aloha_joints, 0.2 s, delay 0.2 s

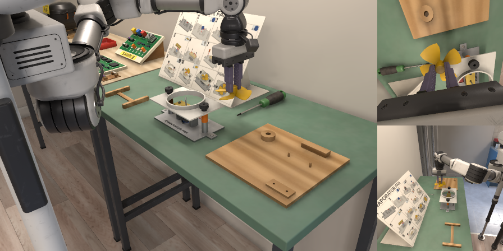R joints -61 110 82 113 68 89 33, 678 8 120, 0 0 -100, -100 -6 0, 20. Torso joints 583. Base. Camera 96 -648 483, 48 73 -48, 82 -57 -6
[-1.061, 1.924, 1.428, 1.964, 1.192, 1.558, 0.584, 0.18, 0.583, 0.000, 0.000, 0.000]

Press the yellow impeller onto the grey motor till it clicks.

[-1.365, 1.899, 1.309, 2.132, 1.152, 1.607, 0.693, 0.09, 0.583, 0.000, 0.000, 0.000]
